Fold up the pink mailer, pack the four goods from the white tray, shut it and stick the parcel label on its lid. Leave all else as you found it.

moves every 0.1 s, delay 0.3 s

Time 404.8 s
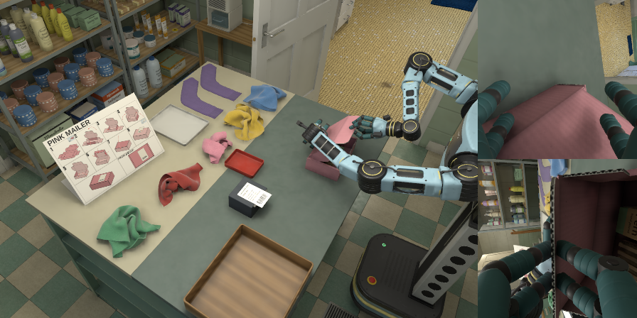C546 R623755541418534546530594483000t518492630i519504630m481504629r481492631e688708584 L591781558527565571554429544090t518553631i519447631m481447631r481553631e616734455

R505516498505500508500e487499484
R502517500e490499488
R499516501e493501491
R496517503e495501494
R494516503e496502495
R493515504t501522487e496501494 Lm500502501
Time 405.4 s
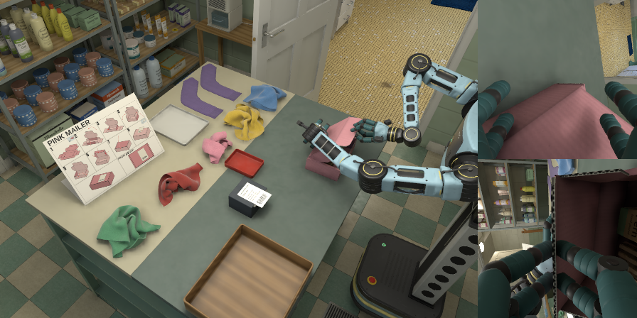C546 R625759540416525548521597488000t518492630i519504630m481504629r481492631e684708579 L591781558527565571555429544090t518553631i519447631m481446631r481553631e616734455

R494511503t501521488m500467475e497499495
Re499500499
Rt500519489i500462469m500465473r500535474 Lm500503501
R497504502
hold
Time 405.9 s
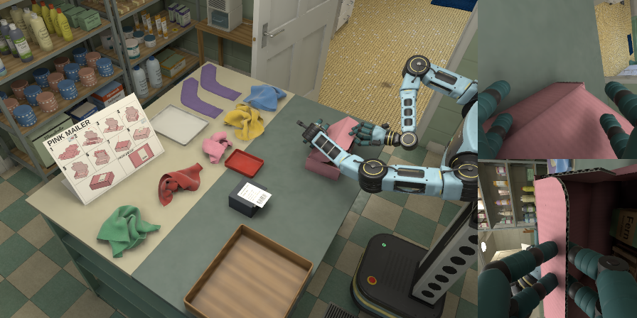C546 R623763541415524547521597488000t519494628i519506632m481507631r481494629e682708577 L591781558527565571555429544090t518553631i519447631m481445631r481553631e616734455

Lm500504501
R498506501497500494500t500510495i500478487m500480488r500519489e501493499 L501501500500500500500
R500509499493500486500t500501500i500499500m500501500r500501500e505485503 L503501499500502502500
R502512499489500480500t500498500i500502500m500502500r500498500e509483506 L504501499501503504500
R502514498487500477500t500496500i500503499m500503499r500496500 L505501499501504505500m500504500
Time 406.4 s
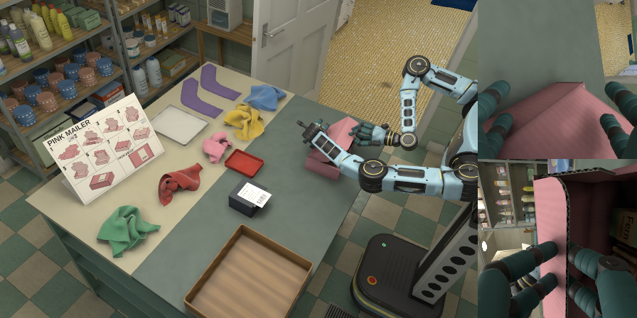C546 R623763541415525547521597487000t519493628i519506632m481507631r481493629e683707577 L591781558527565571555429544090t518553631i519447631m481446631r481553631e616734456

R502516499488500478500t500499500i500498498m500499499r500499500 L505501499500505506500
R502517499489500481500t500500499i500499498m500499499r500501500 L506501499500506506500
R501518499491500484500t500491501i500510497m500507498r500493501 L506501499500506507500
R500518499492500486500t500489501i500509496m500507497r500491501 L506501499499506507500
R501516499494500490500t500492502i500508497r500492501 L506501499499506507500
